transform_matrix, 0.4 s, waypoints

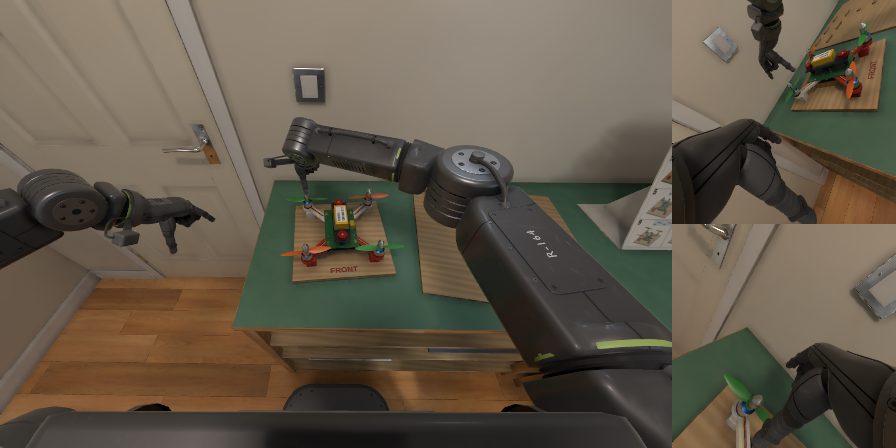R 634 90 157, 3 -1 -100, 99 14 2, 59, tips 12 -9 104, 13 88 104, 4 37 65, -8 34 55, -18 33 50. L 432 317 172, 0 0 -100, -87 50 0, 61, tips 13 10 103, 13 -89 104, 5 -37 63, -8 -34 55, -18 -33 50. Base. Head 0 50. Camera 131 3 564, 64 0 -77, 0 -100 0
right matrix: -0.143 0.989 0.026 0.634 0.989 0.144 -0.015 0.090 -0.018 0.024 -1.000 0.157; gripper: 0.059; thumb: 0.012 -0.009 0.104; index: 0.013 0.088 0.104; middle: 0.004 0.037 0.065; ring: -0.008 0.034 0.055; little: -0.018 0.033 0.050
left matrix: -0.500 -0.866 0.000 0.432 -0.866 0.500 0.002 0.317 -0.002 0.000 -1.000 0.172; gripper: 0.061; thumb: 0.013 0.010 0.103; index: 0.013 -0.089 0.104; middle: 0.005 -0.037 0.063; ring: -0.008 -0.034 0.055; little: -0.018 -0.033 0.050
base: 0.000 0.000 0.000
head: 0.002 0.871

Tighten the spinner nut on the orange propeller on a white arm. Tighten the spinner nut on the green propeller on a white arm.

right matrix: -0.186 0.982 0.026 0.634 0.982 0.187 -0.015 0.082 -0.019 0.023 -1.000 0.157; gripper: 0.048; thumb: 0.013 -0.001 0.103; index: 0.013 0.077 0.100; middle: 0.005 0.037 0.062; little: -0.017 0.033 0.049
left matrix: -0.462 -0.887 0.000 0.438 -0.887 0.462 0.000 0.311 0.000 0.001 -1.000 0.172; gripper: 0.046; thumb: 0.013 0.001 0.103; index: 0.013 -0.073 0.095; middle: 0.005 -0.037 0.062; little: -0.018 -0.033 0.048
